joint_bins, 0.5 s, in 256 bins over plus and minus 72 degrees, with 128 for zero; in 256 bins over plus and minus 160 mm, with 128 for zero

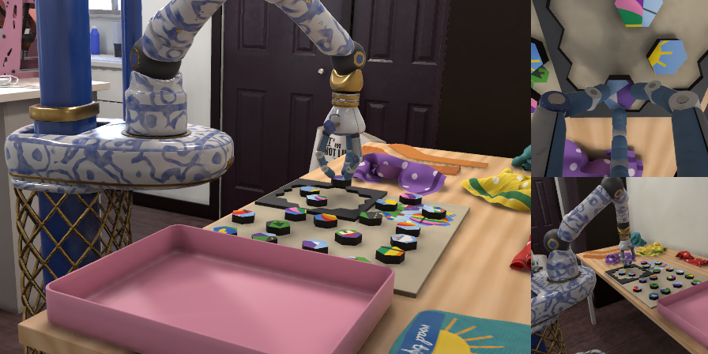R joints -137 -50 -121 112 -56 52 -87, 490 12 63, 1 0 -100, -69 73 0, 27, tips 0 -20 146, 20 11 145, -19 11 146. Torso joints 534. Base. Camera 565 -1330 382, -18 95 -24, 98 19 3

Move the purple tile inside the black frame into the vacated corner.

120 129 127 131 127 126 136 22 128 131 126 124 126 125 132 125 125 128 128 128 128
